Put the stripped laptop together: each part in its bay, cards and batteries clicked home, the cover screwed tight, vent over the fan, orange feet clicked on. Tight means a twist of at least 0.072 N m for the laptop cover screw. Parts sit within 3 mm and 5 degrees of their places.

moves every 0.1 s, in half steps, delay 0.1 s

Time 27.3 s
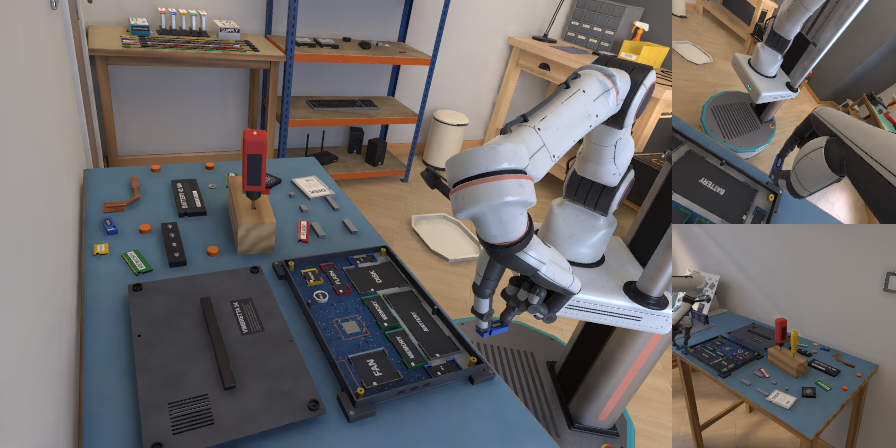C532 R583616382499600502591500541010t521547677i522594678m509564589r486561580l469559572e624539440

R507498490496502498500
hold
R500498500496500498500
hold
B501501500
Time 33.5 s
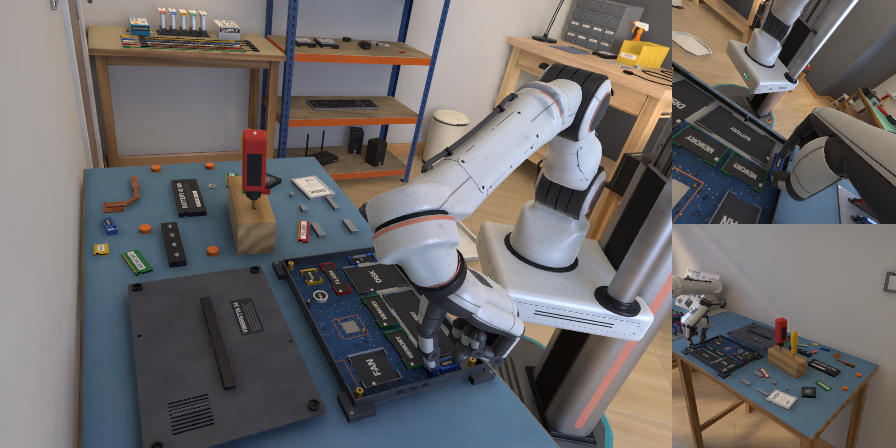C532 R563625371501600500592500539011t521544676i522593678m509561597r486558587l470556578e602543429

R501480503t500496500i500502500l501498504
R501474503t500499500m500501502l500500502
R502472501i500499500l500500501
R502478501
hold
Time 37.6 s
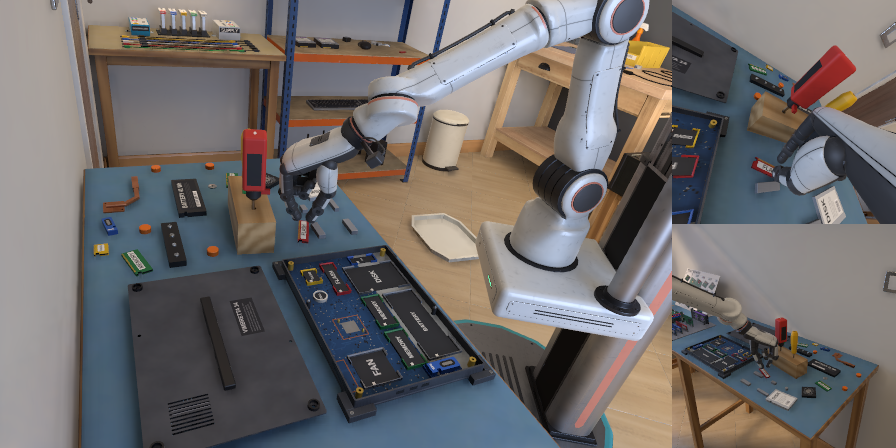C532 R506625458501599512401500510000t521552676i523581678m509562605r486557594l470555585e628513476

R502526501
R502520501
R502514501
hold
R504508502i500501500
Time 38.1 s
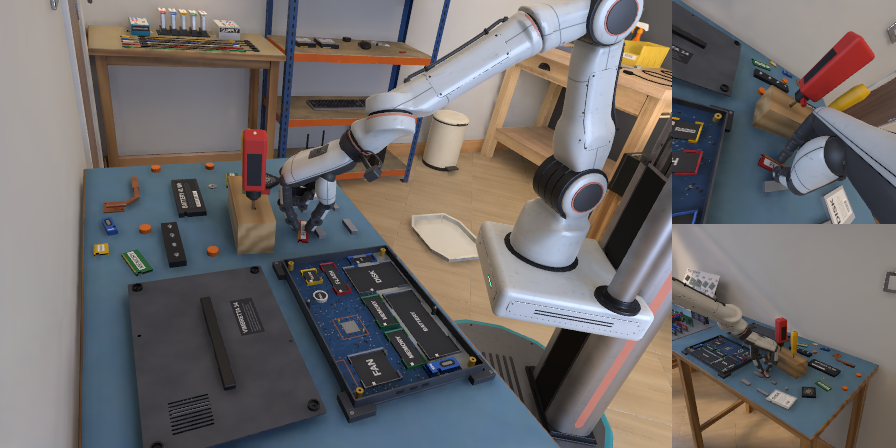C532 R506630458501599512401500510000t521552676i523580678m509562605r486557594l470555585e625513475

hold
hold
R502508501t500504500
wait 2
Rt501505500i500501500
Rt501506500
hold
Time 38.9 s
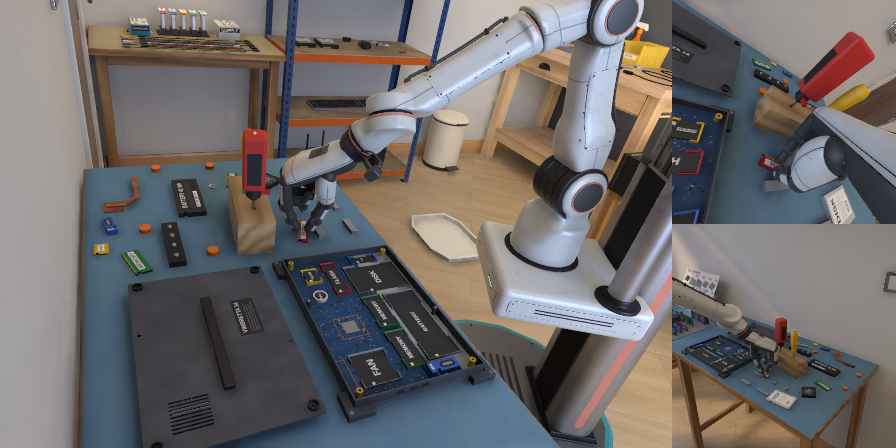C532 R506630458501599512401500510000t520554677i523581678m509562605r486557594l470555585e625513475

Rt502508497i501493498m500500499r500500499l500500499
Rt502509497i501491498m500500496r500500496l500501497
Rt502509497i501491498m500500495l501500496
Rt502508497i501493498m500500495r500500496l501501496
Rt502509497i501492497m500500496r500501496l501501497
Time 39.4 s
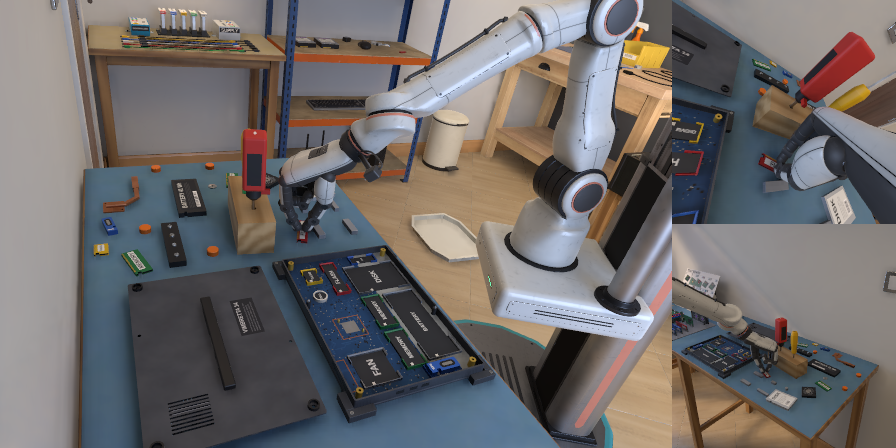C532 R506630458501599512401500510000t520558676i523577677m509562601r486557590l470556581e625514475

Rt502510496m500500496l500501497
Rt502512496i502491497m500500496r500501497l500501497
R503506504i502490496r499501497
R503502504t502514496i502489496m500500497l500501498
R504496502t502515495i502488495r499501497
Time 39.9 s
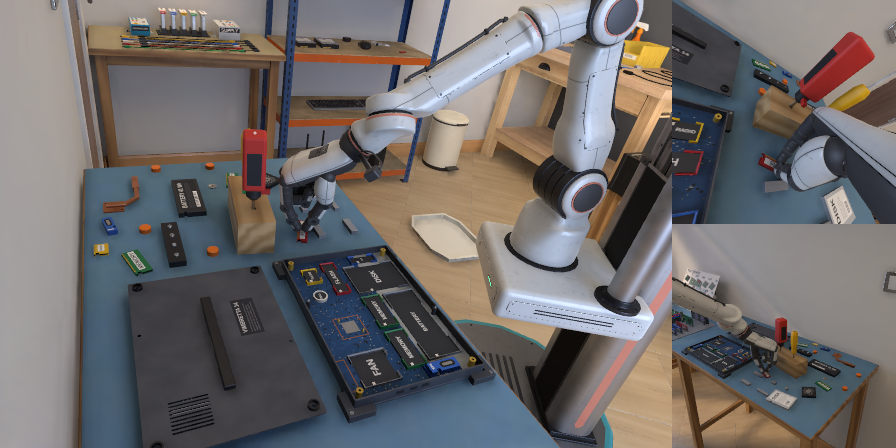C532 R506630458501599512401500510000t521558676i524577677m509562596r486558585l470558577e625514475

R504484502
R505472496t502516494i502486495m500501498r500501498l501500498
R509460482500496500500t502517493i502485494m500501498r500501498
R519458463500492500500t502514495i501487496m500501497r500501497l500501498
R527460442500484500500t502508498i501493498m500500497r500501497l500501498
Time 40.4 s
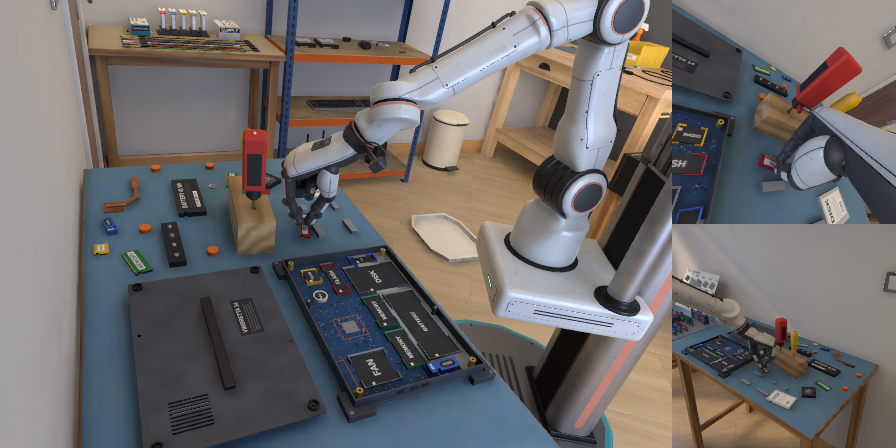C532 R507624455501599512400500509000t520559676i523578677m509564593r486559582l469558575e628513475

R535470423501478498500m500500497r500502498
R537478415501476498500t502510496i501491496
R539486412498474499500t502512495i502489495
R539492412498472499500t502515495i502486495
R538504418498476499500t503517494i503484494
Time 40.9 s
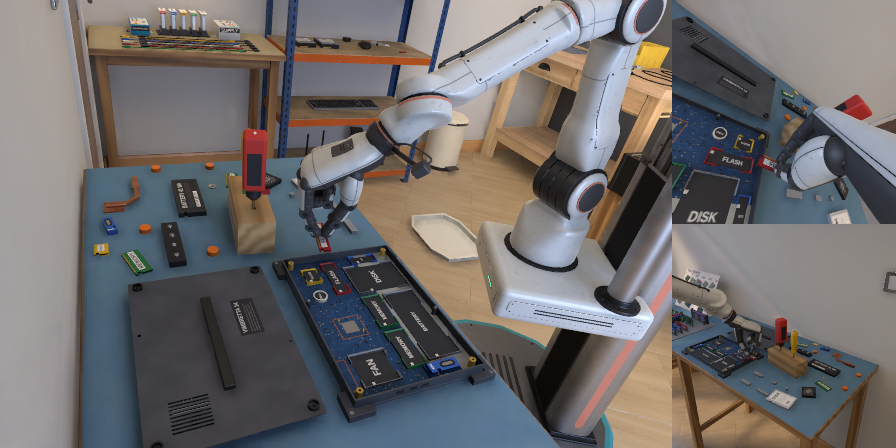C532 R516617433498599513401500487000t520558676i523577677m509564590r486561580l469559573e635512475

R533514427498480499500t503520493i503482493r500500499l500500499
R527524444498486499500t503520492i503481492
R516532465496492498500
R508528484496496498500
R505514496
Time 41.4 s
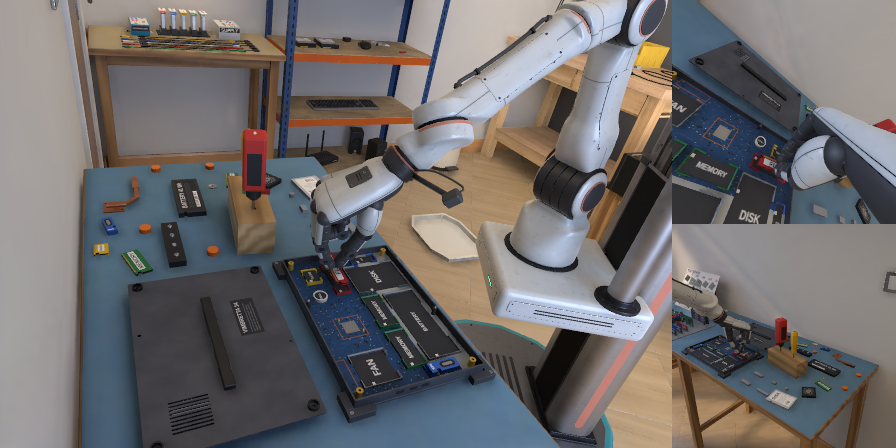C532 R522623418497599512403500474000t520559676i523577677m509564589r486561579l468559572e634512472

Rt503517494i503484494
Rt503511496i502490496m500501499
Rt502508497i501493497
R501502503
R501506503500504500500
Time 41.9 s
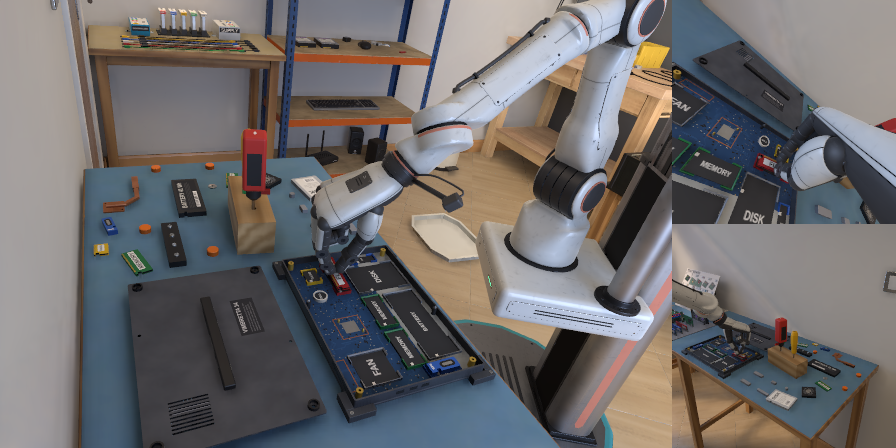C532 R523624417497599512404500473000t521559676i523577677m509565589r486561579l468559572e634512472

R499508502500506500500i501493498
R499508502500504500500
R501506503
R501504503500502500500
R501504503t502510497i501492497l501500500
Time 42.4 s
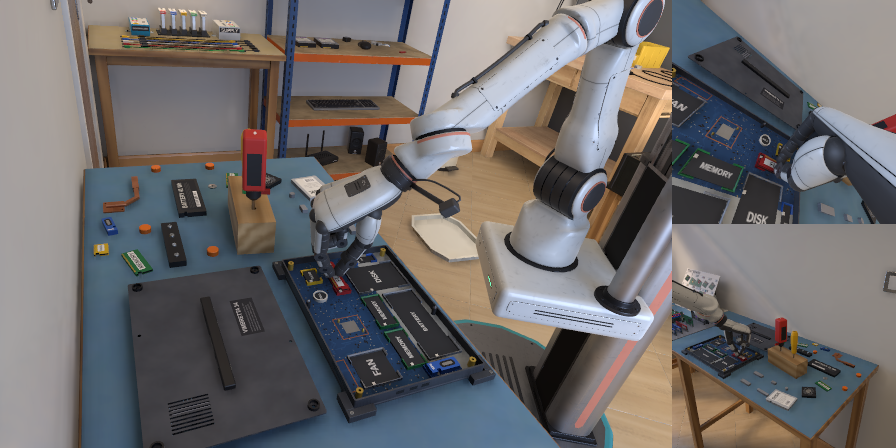C532 R522626418497599512403500476000t520558676i523577677m509565588r486561579l468559572e632512471

R501506503t503512496i502490496
Rt503515495i502488495
R501506503500500500500t503517494i502486495
Rt503519493i503484494
Rt503521492i503482493
hold
R501508503
R502512501500496500500
R501520503500498500500
R502528505500504500500
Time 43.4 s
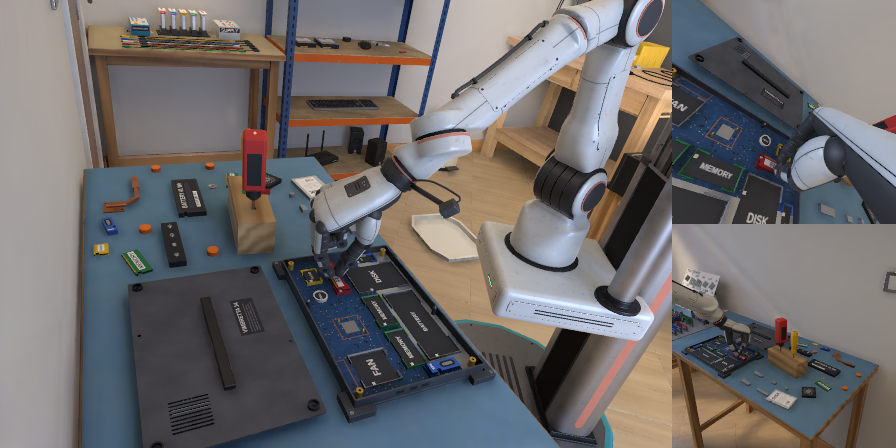C532 R522626417497599512403500476000t520557676i523576677m509565588r486561579l469559572e632512471

R502538505
R503544504
R503548504
R503550504
R502536505
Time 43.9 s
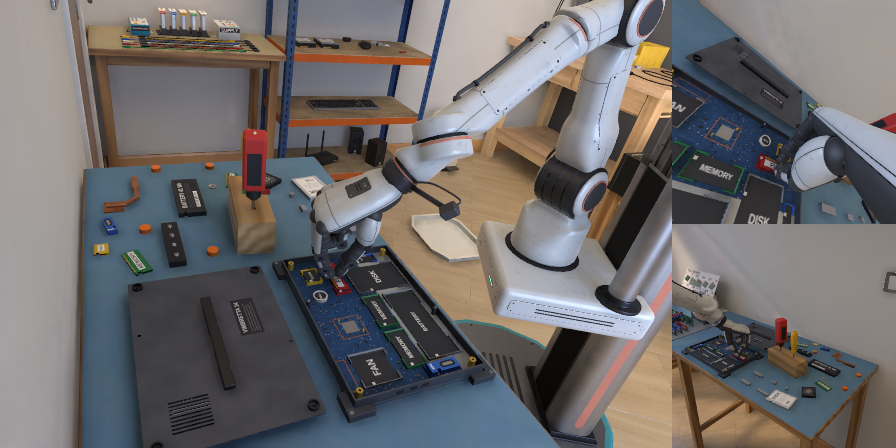C532 R522626417496599511403499477000t519557676i523575677m509565588r486561579l469559572e632512471

R502514505
R502500505501498498500
R503494504
R503492504
hold
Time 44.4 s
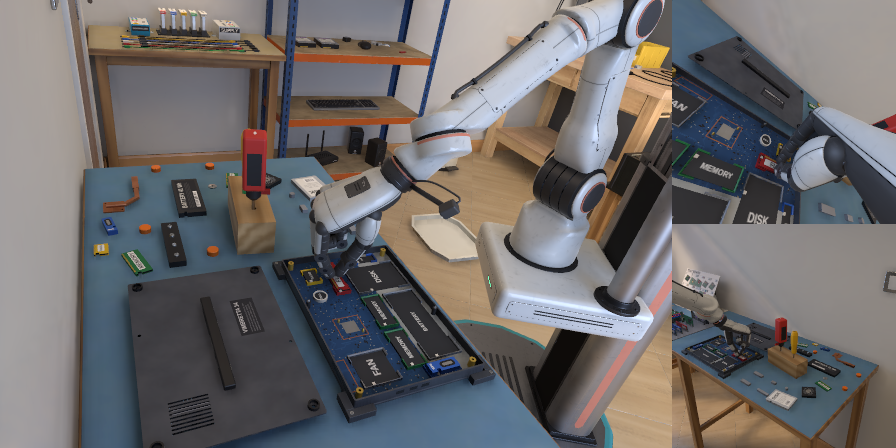C532 R522626417497599512403500476000t520558676i523576677m509565588r486561579l469559572e632513471

hold
R501496503t504521492m500499501
R501500503t503514495i502489495m500498504r500499502l501499502
R501500503500502500500t502501499i500500499m500499505r500497509l501497507
Rt502491501i499508501m499499513r500497508l502496509
R501496503t502489501i499509501m500499508r500498511l501498509
R501492503t501488501
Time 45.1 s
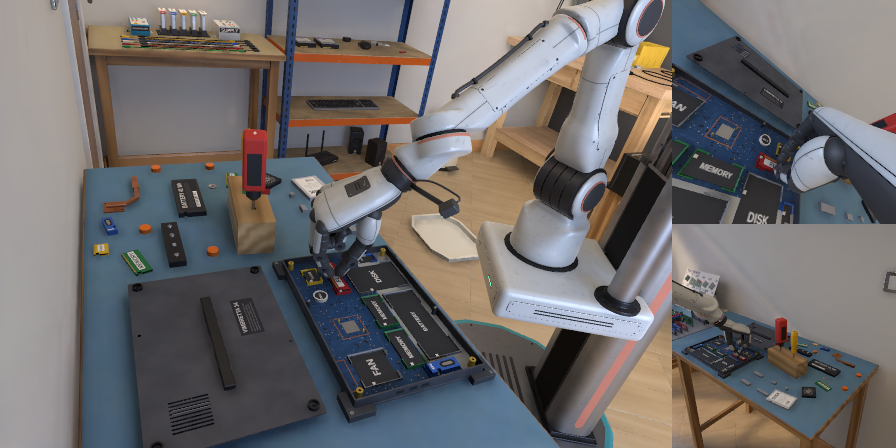C532 R522626418497599512403500477000t521555676i523580677m509562598r486558587l470556580e632512471

R502484501i499503500m500500503r500499504l500500503
R502476501t500499500r500500502l500500502
R502460501t500502500m499500503
R501442503m500500503
R501420503
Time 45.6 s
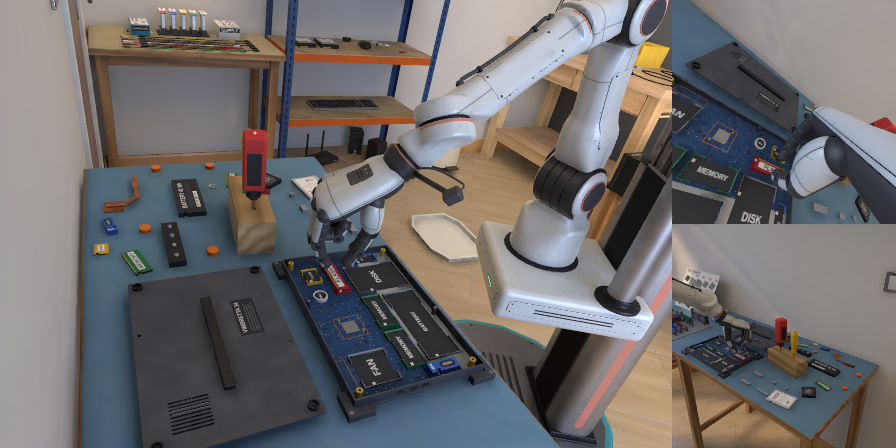C532 R522619418497599512403500477005t522547677i522585678m509562603r486557594l470556585e635512472

R501404503m500500502
R502398501
R502394501
R501398503
R501404503
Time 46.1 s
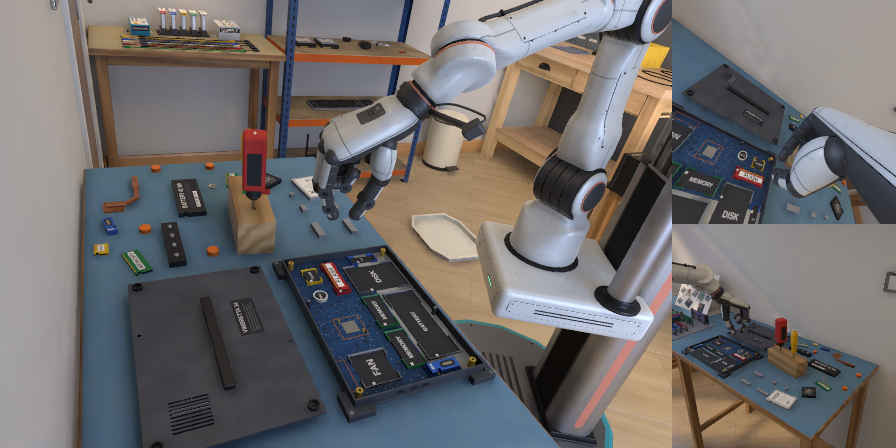C532 R522593418497599511403500477004t521548677i522585678m509562605r486557594l470556585e642511477

R501416503
R502434501
R502464501
hold
R501500503
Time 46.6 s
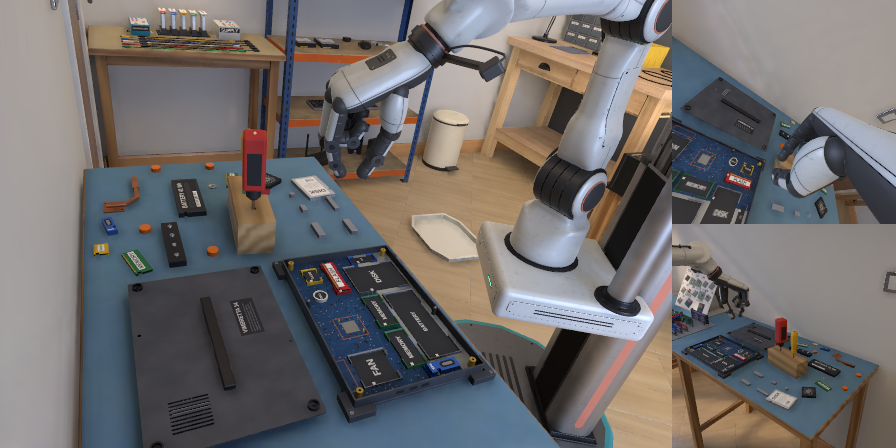C532 R523576418497599512403500477004t521548677i522585678m509562605r486557594l470556585e643511478

hold
hold
hold
R501500503
R500500504
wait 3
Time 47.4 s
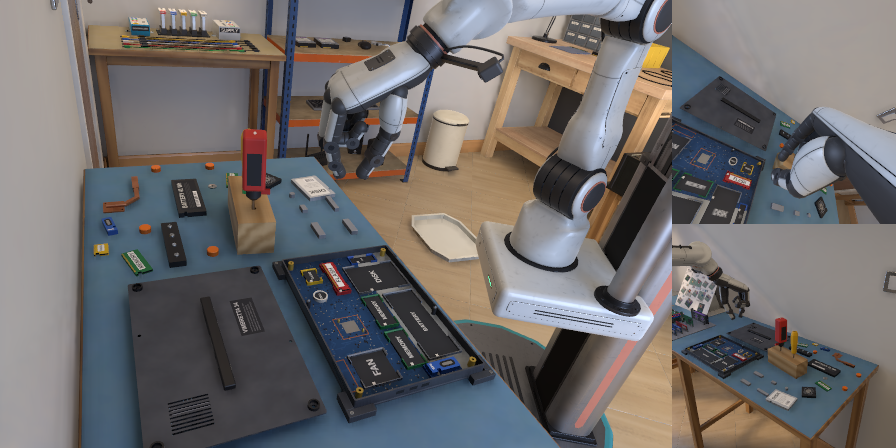C532 R522577418497599512403500477004t521548677i522585678m509562605r486557594l470556585e643511478

B504499500
B514497500
B529495500
B543493500
B553491500
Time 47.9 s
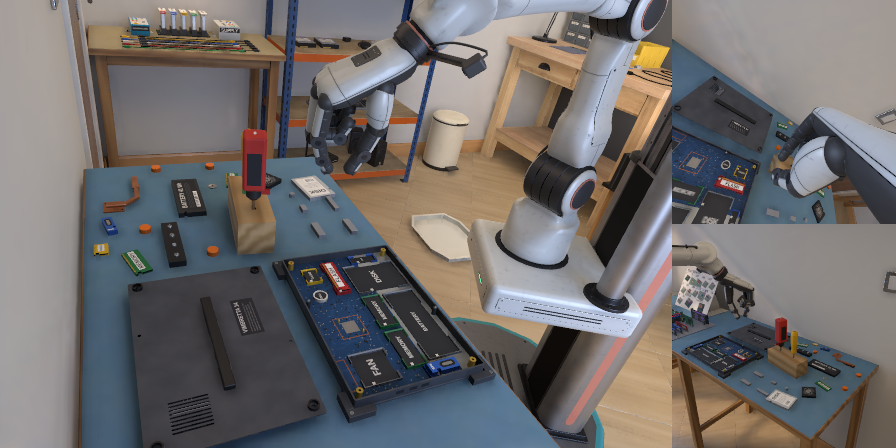C532 R515576420497599512403499477004t522548677i522585678m509562605r486557594l470556585e638511480

B557491500
B555491501
B547492501
B536494500
B521497500
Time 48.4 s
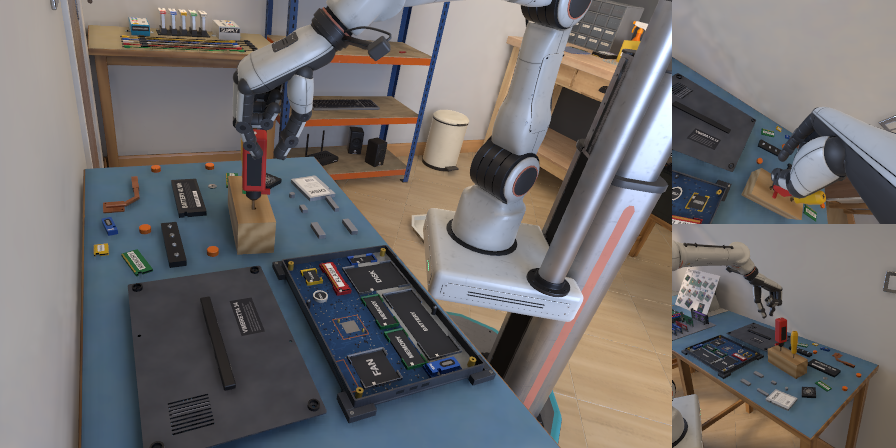C532 R487577428498599512403500477004t521548677i522585678m509562605r486557594l470556585e610511487

hold
hold
hold
hold
hold
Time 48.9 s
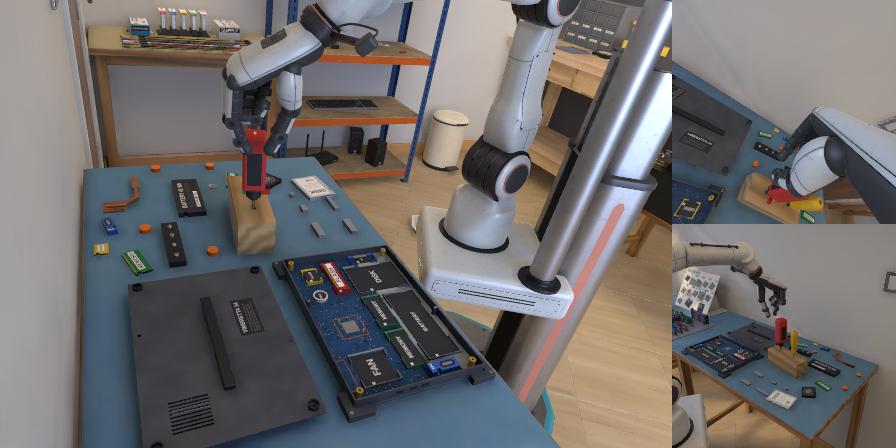C532 R484576429497599512403500477004t521548677i522585678m509562605r486557594l470556585e605511489

hold
hold
R481516497500498500500
R459534492498496499500
R438552489496492498500
R428558488496488500500
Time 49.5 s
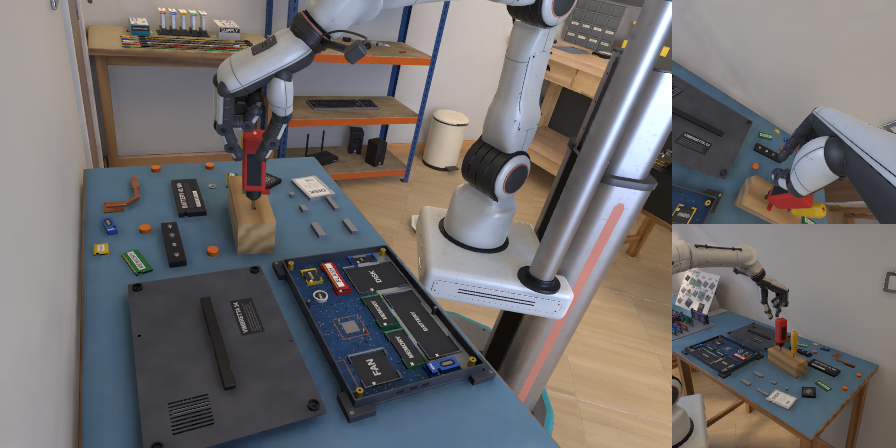C532 R480580428498599512403501476004t521548677i522585678m509562605r486557594l470556585e601511487

R421566487493484501500
R418566485491482500500
R416568484491482500500
R416568484491480500500
R418566485491480500500
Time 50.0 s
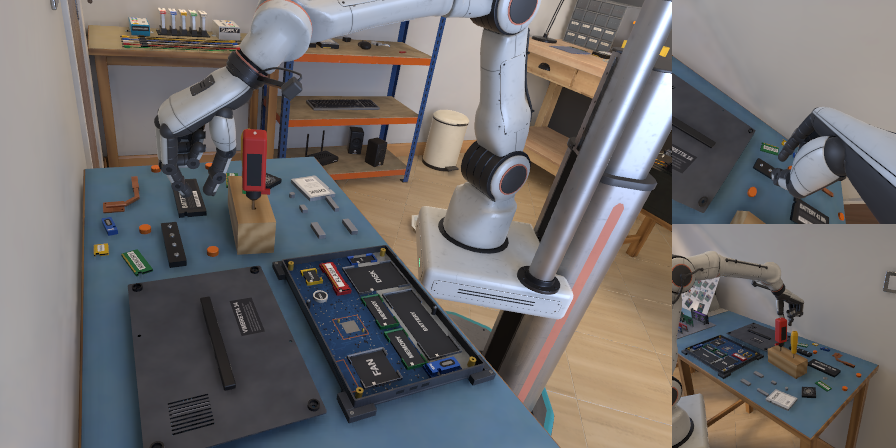C532 R459598423499600507408502462004t521548677i522585678m509562605r486557594l470556585e581516479

R417566487490482502500
R426564487492486503500
R438562489495490502500
R459554492495492502500
R477544497
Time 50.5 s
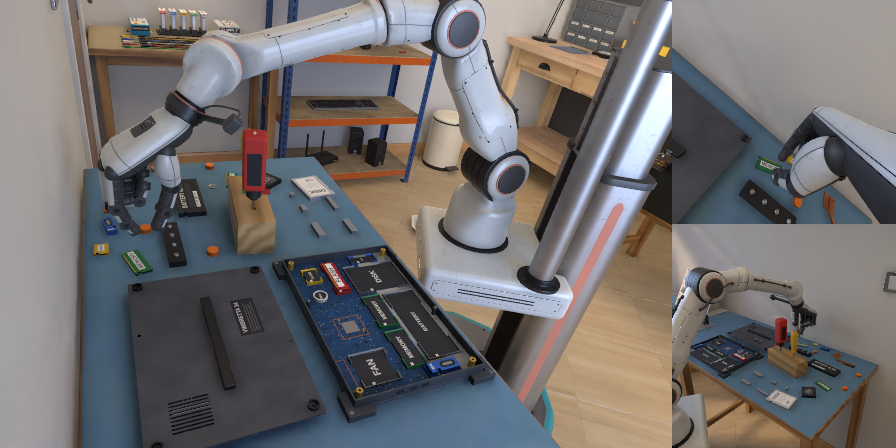C532 R438616419501600502414502448004t521548677i522585678m509562605r486557594l470556585e559528473

R491522500
R500506500
R502498501499500502500
hold
R502500501
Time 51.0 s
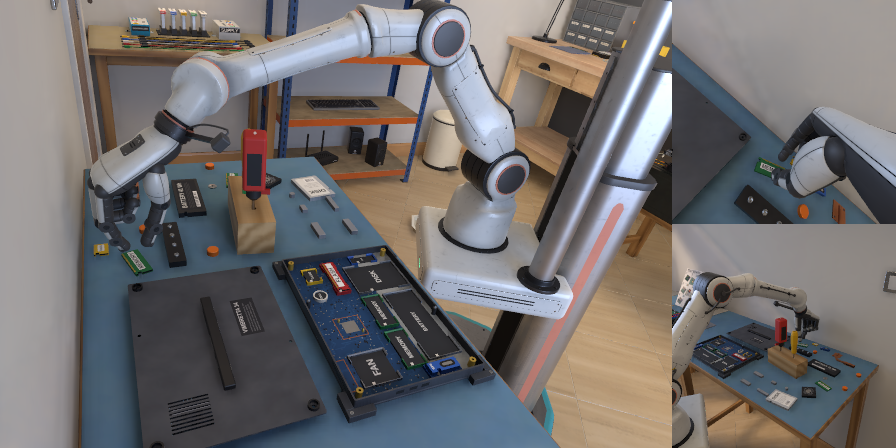C532 R435622418500600500415500447004t521548677i522585678m509562605r486557594l470556585e555531473

R498514499500498500500
R496528498500496500500
R498532499
R500526500
R502518501
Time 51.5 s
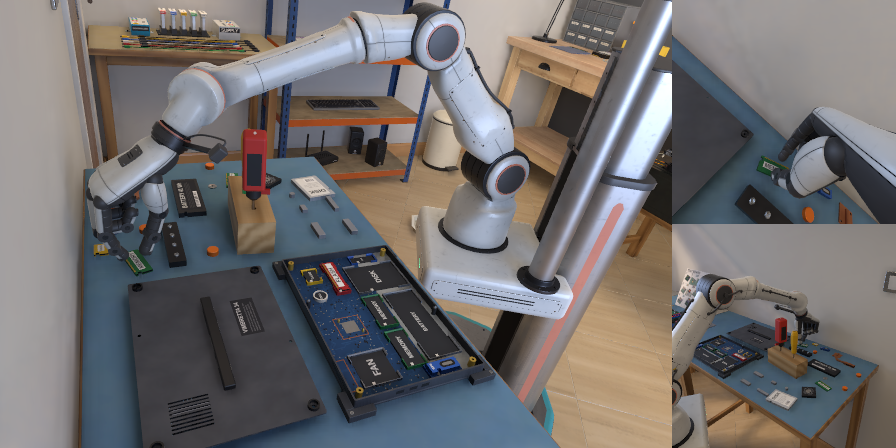C532 R434628418500600500416501445004t521548677i522585678m509562605r486557594l470556585e553533472

R502512501
R502510501
hold
hold
hold
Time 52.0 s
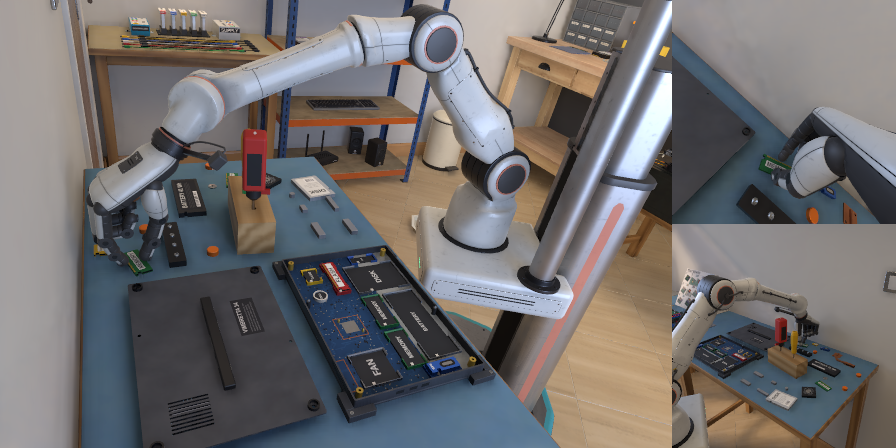C532 R434630418500600500416500445005t521548677i522585678m509562605r486557594l470556585e552534472

Rt500505500i500496500
hold
hold
Rt500506499i500496500
Rt500507499i500496500
Ri501495500
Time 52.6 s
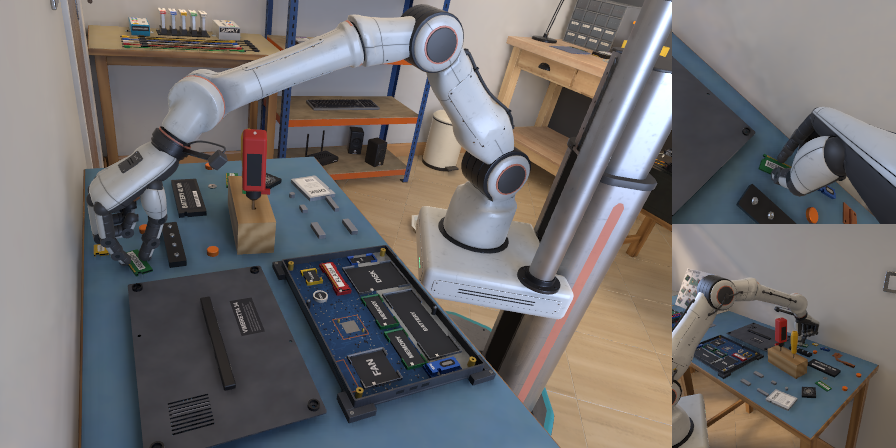C532 R434629418500600500416500445001t521549677i523582678m509562605r486557594l470556585e552534472

Rt500507499i501494500
Rt500508499i501494500
Rt500508499i501494499
Rt501506498i501494498
Rt501514495i502486495m500500497r500500497l501500497
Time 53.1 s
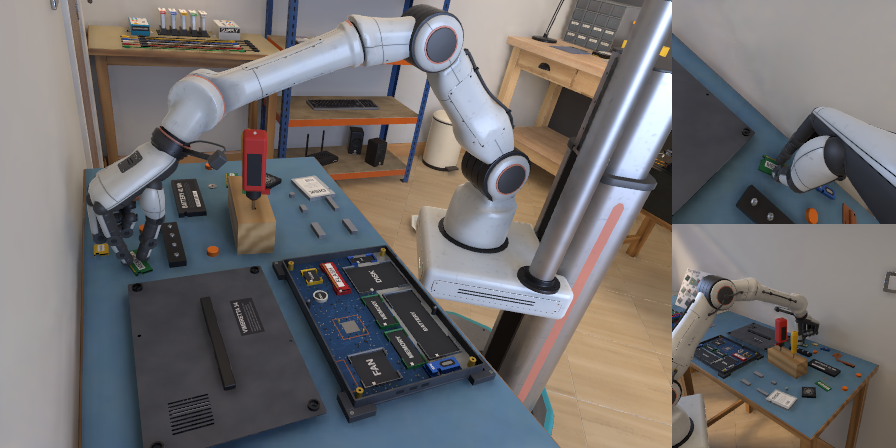C532 R434629417500600500416500445000t521552678i523577679m509562605r486557594l470556585e552534472

Rt502522492i503479492m500499495r500500496
Rt502526491i504477490r500500496l501501496
Rm500500495r500500496l501501496
Rm500500495r500500496
Rr500500496l500501497
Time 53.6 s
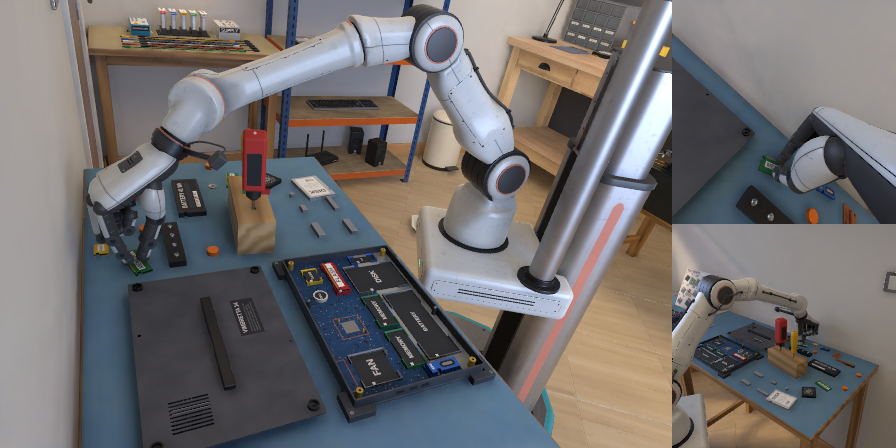C532 R434629417500600500416500445000t521551677i523576679m509561599r486557588l470557580e552534472

Rm500500496r499501496l500501497
R512498499m500500496r499501496l500501497
R526478493
R547456484t503525491m500500496r500501496l500501497
R568440472
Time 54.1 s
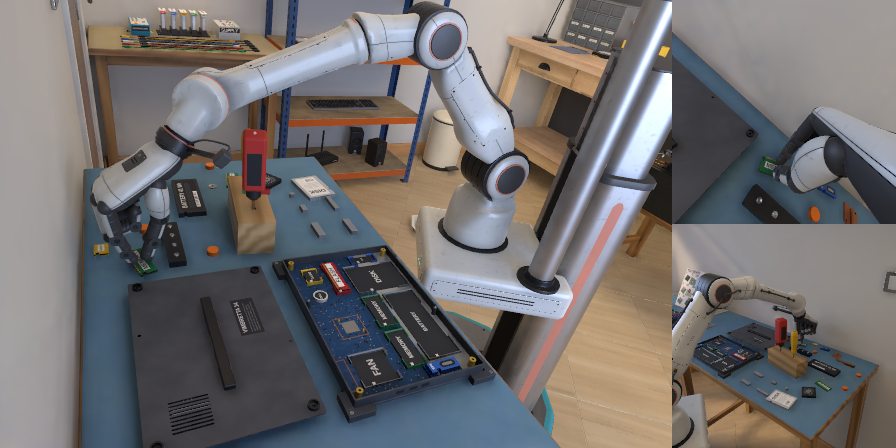C532 R437627416500600500416500445000t520552677i523577679m509561593r486558583l470558575e554533472

R585444465m500501497l500501497
R596452462m500502498r500502498
R598460463
R603466461
R605472462501502498500
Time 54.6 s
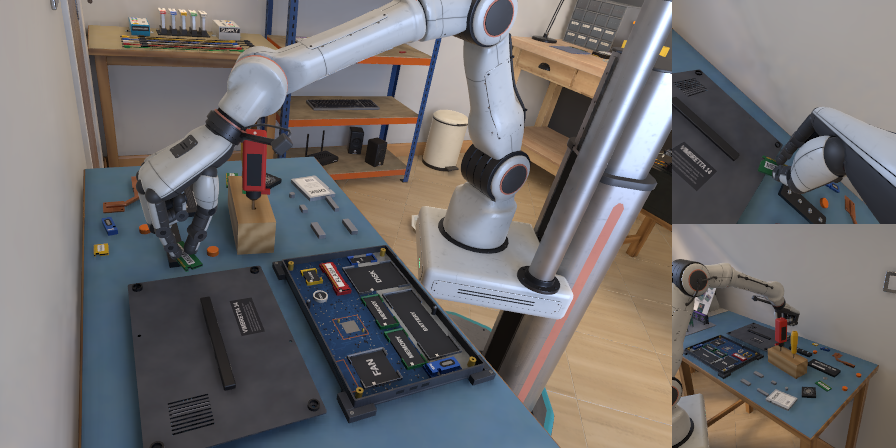C532 R460614406499600500416499445000t520552677i523576679m509564590r486560579l469559572e572520473

R608478461501506498500
R607484463499510497500
R608488465499512497500
R609492466501512498500
R609498466501512498500
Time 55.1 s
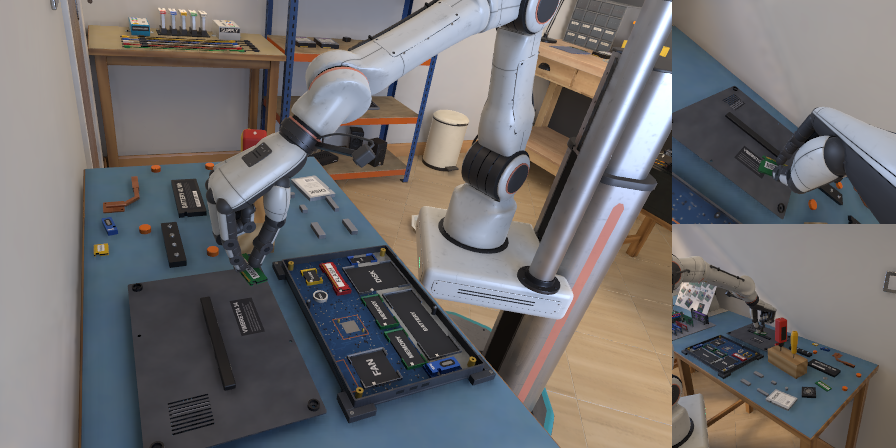C532 R488610396499600499412498452000t520552677i523576679m509564589r486560579l469559572e591513478

R609504466502512496500
R608506470502512496500
R609510471501514498500
R611516472501514498500
R609520473499512497500
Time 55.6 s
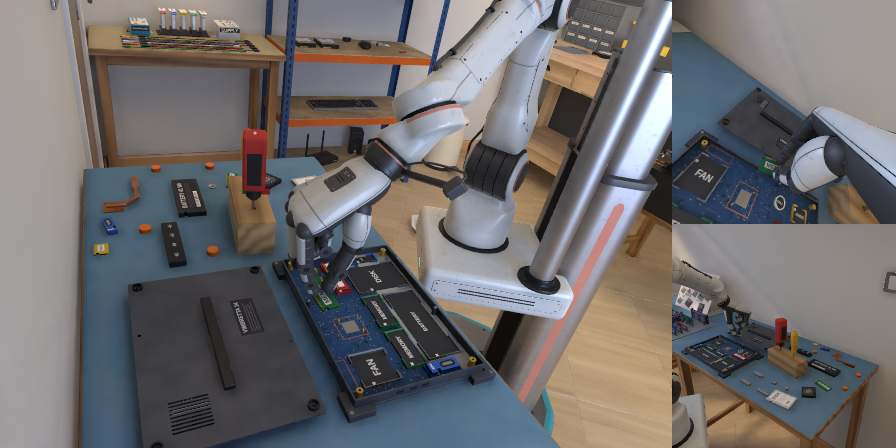C532 R518612387498600500407498463000t520552677i523576679m509564589r486560579l469559572e603511483

R606524473499512497500
R602528476502510496500
R593532480502508496500
R575536485502506496500
R555538490
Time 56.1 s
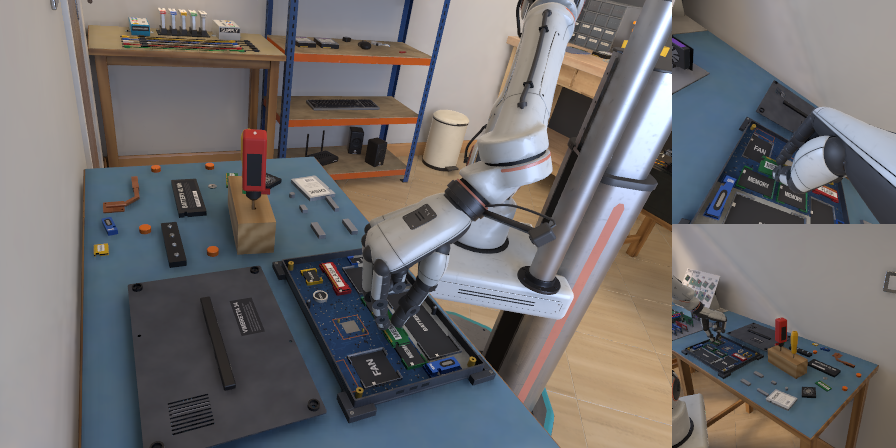C532 R544619380499600500404499472000t520552677i523576679m509564589r486560579l469559572e606511483

R530530495499502497500
R510512498
R502502501
hold
hold
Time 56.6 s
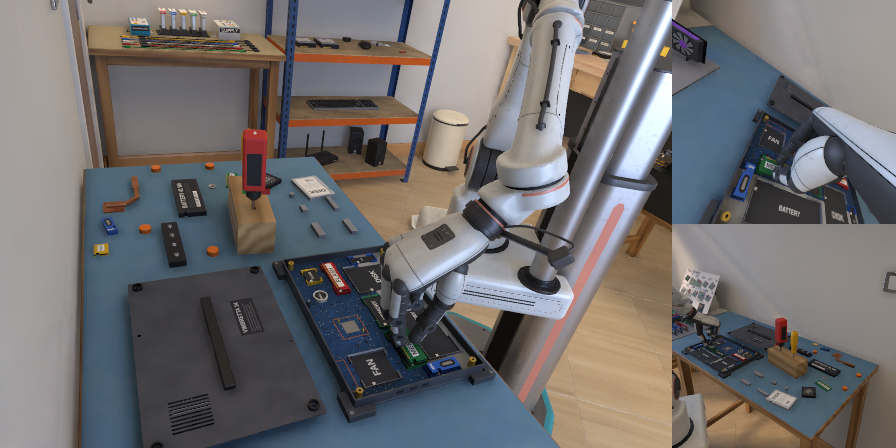C532 R550624379499600500403499474000t520552677i523576679m509564589r486560579l469559572e606511481

R498504504500502500500
R496508503500504500500
R496508503500504500500
R496506503
R498506504500502500500
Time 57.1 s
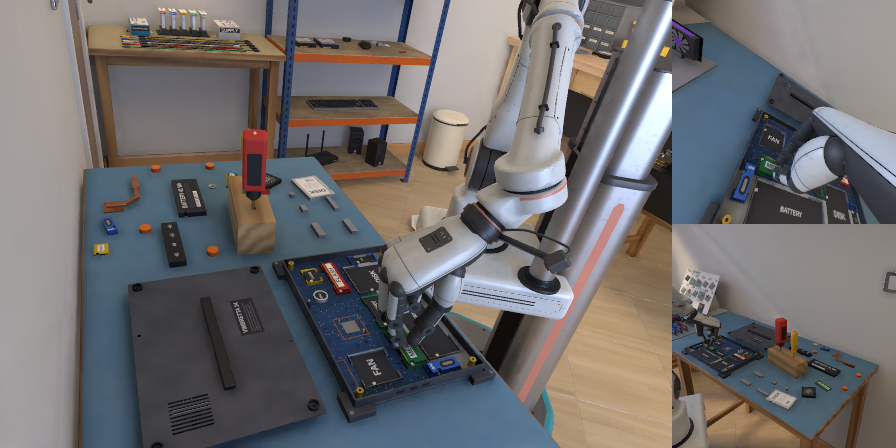C532 R549625379500600500403500476000t520552677i523576679m509564589r486560579l469559572e606511479

R499506502
R499508502
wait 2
R499512502500498500500
R499518502500496500500
R501526503500502500500
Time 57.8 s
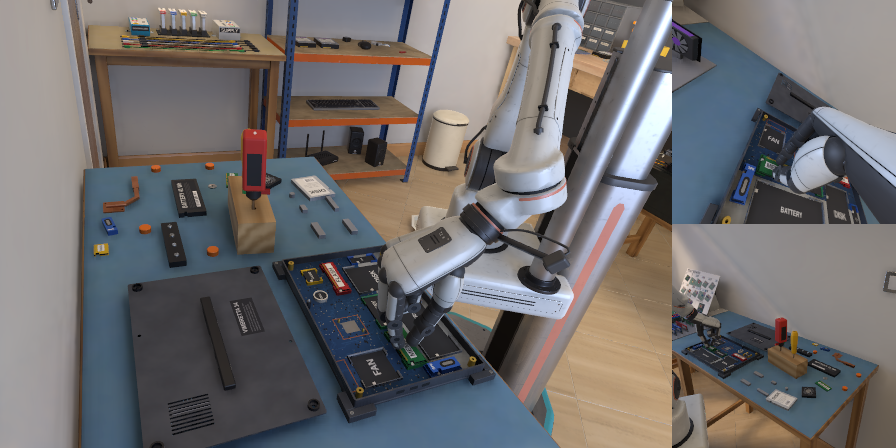C532 R549626379500600499403500476000t520551677i523576678m509564589r486560579l469559572e606511479

R500534504500506500500
R500544504
R500550504503498499500
R500552504503498499500
R500548504
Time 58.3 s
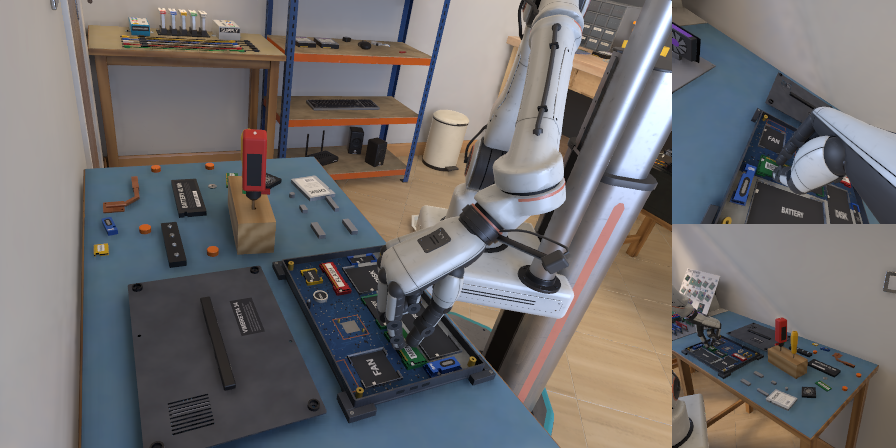C532 R549626379500600499403500476000t520551677i523575678m509564589r486560579l469559572e605511478

R500530504
R501508503
R501500503
R501496503
R501494503
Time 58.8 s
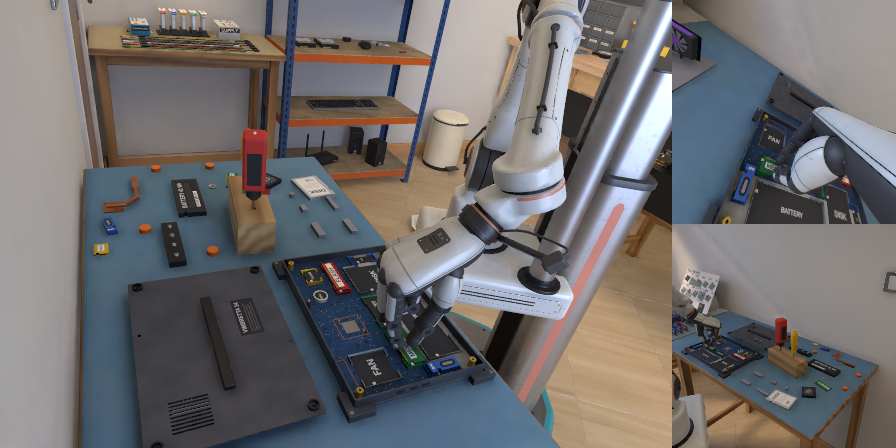C532 R549626379500600500403500477000t520551677i523576678m509564589r486560579l469559572e606512479

hold
hold
R501498503t503523492i503480492m500500501r499501501l500500501
R501502503t503514495i502490496m500499506r500499505l501500504
Rt502503498i500502499m500498513r500497511l501497509
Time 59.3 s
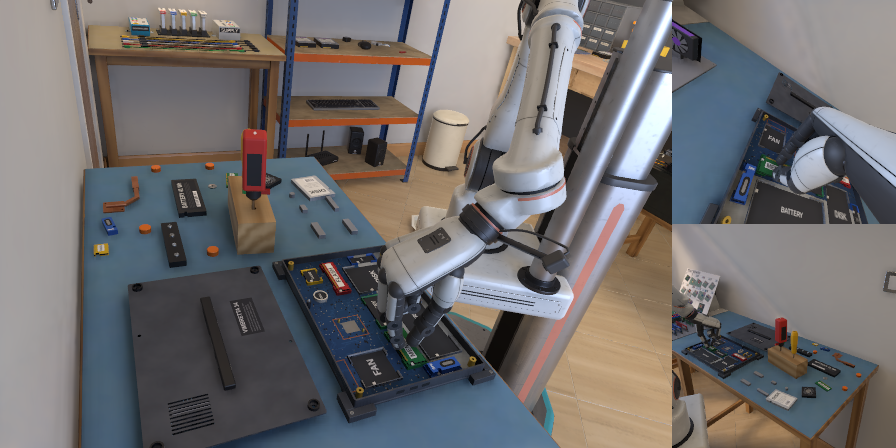C532 R549626379500600499403500476000t520551677i523576678m509564590r486560580l469559572e606511479

Rt501499500i499507500m500499509r500498508l501497510
R499498502t502499500i499507500
R499492502i499507501m500500503r500500503l501499504
R499482502i499503501m500500503r500500503
R499472502i499500500m500500503r500500503
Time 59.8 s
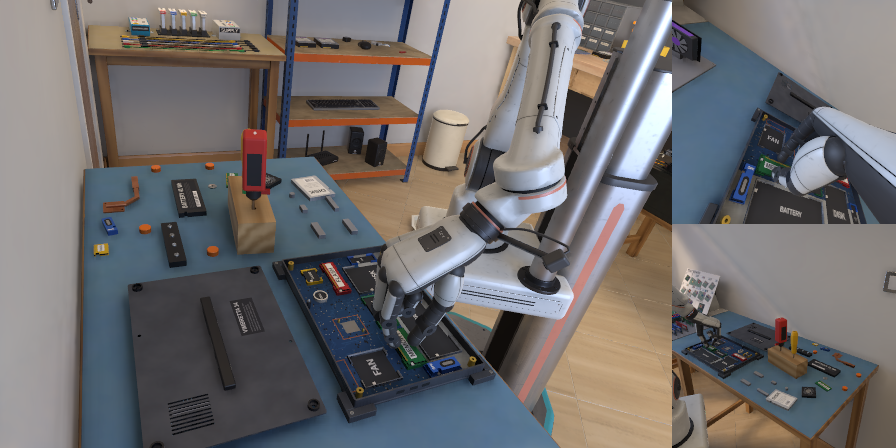C532 R549625379500600500403500476001t522550677i523584678m509562602r486558590l470556584e606511479

R499464502i500499500m500500503r500500503l500500501
R499462502t499500500r500499502
R501476503
hold
R500500500
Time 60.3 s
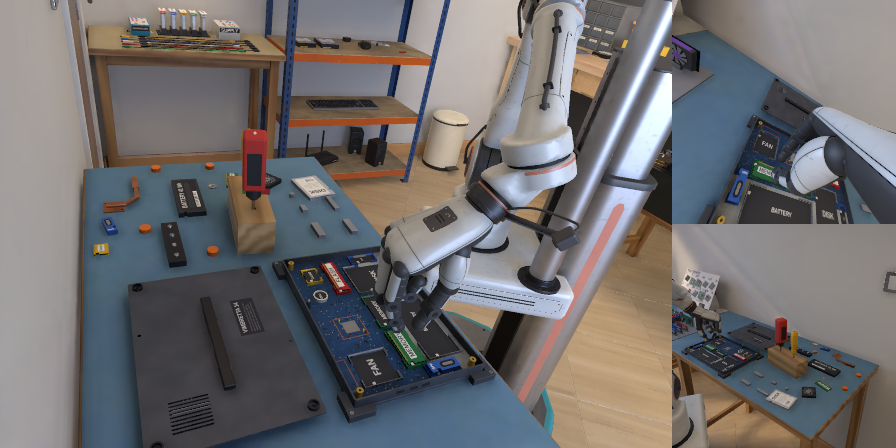C532 R549617379500600500403500477001t521550677i522583678m509562605r486557594l470555585e607511483

hold
hold
hold
Rt511521492i502505500m499498502r500496499l502497499
Rt511522492m499501505
Rt510521491i501510502m499501505r500496499
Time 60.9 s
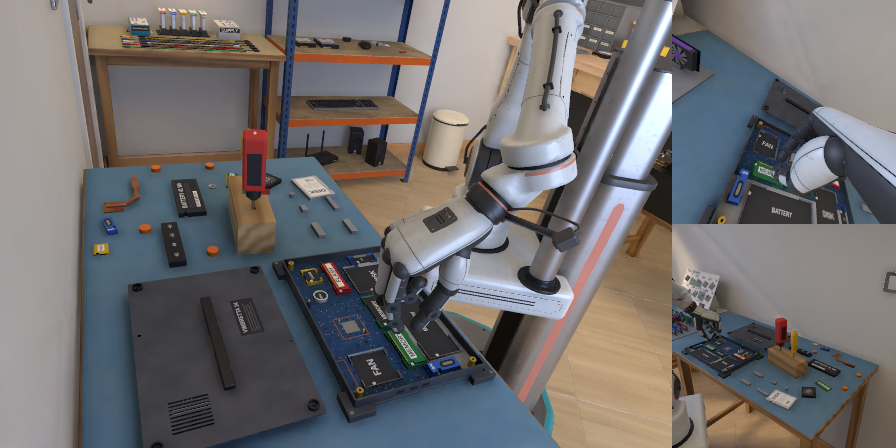C532 R549617379500600500403500477000t527560674i524585678m509561607r486555594l470554585e607511483

Rt508520489i502510502m499502506r500496499l501498500
Rt507520488i502510502m499502506r500496499
Rt506519487i502510502m499502506r500497500l501498501
Rt505518485i503510501m500502506r500497501
Rt503516487i502510501m500503506l502499502
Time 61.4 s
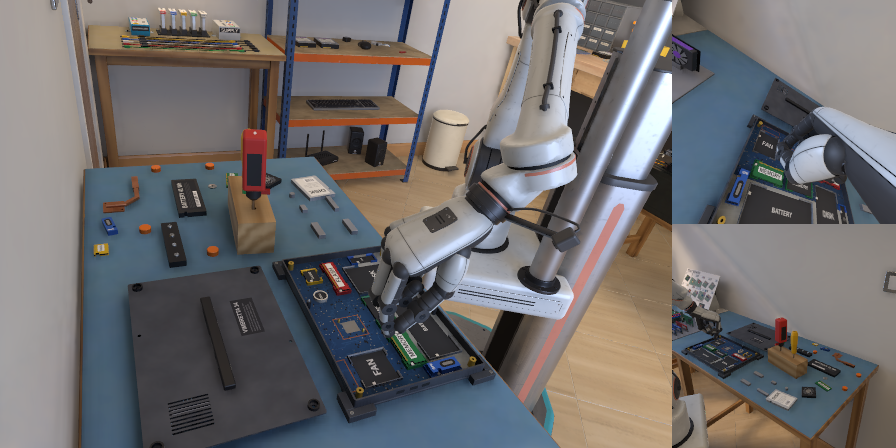C532 R549617379500600500403500477000t539591657i526601682m507564616r486549593l471551584e607511483

Rt503513489i502510500m500503506r500498502l502499502
Rt502511491i501510500m500503506
Rt501511491i501510500m500503506l501499502
Rt500510489i501510500m500503506
R495498504t500509487i501519498m500508510l501499502
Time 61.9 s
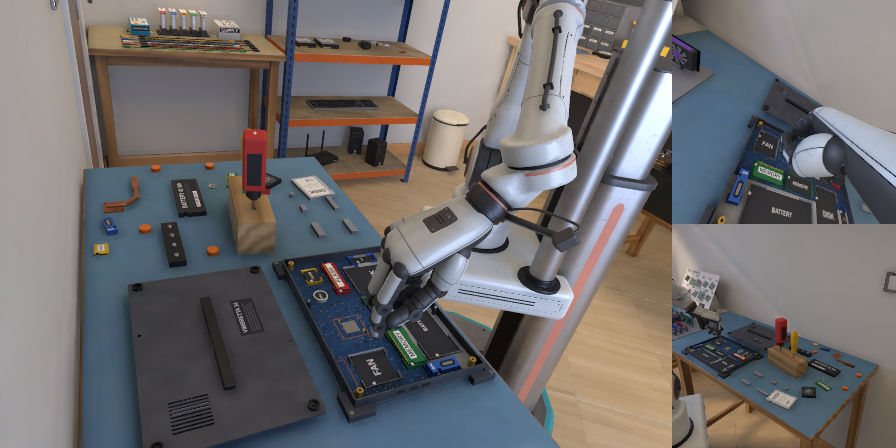C532 R549617379500600500403500477000t542607644i529620682m507568626r487547596l472549587e607511483

R474500511499502502500t503506488i501519497m500508510
R446500522499504502500t506504491i501519496m500509510
R424502530499510502500t507502495i501512497m500510509
R407502537500514504500t506501497i500508498m500510509
R397502539498516508500t504500498i500505499m500511509
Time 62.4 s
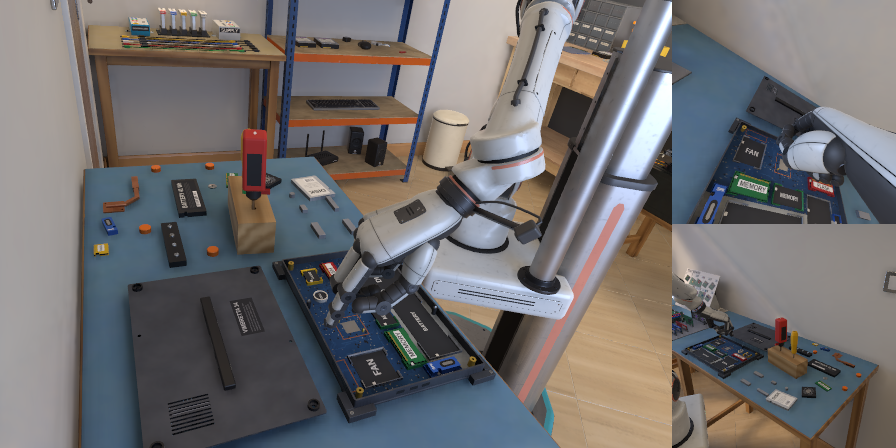C532 R536618384499600499402499482000t549614631i530646677m507582641r487547596l472548588e606511483

R396502541498518508500t503500498i500505498m499512508
R398502540500522509500t503500499i501504499m499512508
R396502541501524512500t502500499i500504499m499513507
R394502540501524512500t502500499m500514506
R396502541501524512500m500514506
